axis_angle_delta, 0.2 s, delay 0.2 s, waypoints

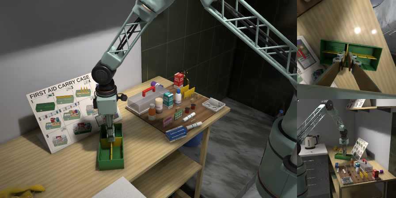R 673 513 76, 0 0 -100, -80 60 0, 12. Camera -123 1015 847, 62 -58 -52, -69 -73 0

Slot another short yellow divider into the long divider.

position: 0.2 -2.4 6.0; rotation: 0.05 0.23 0.97 0.6; gripper: 2.7
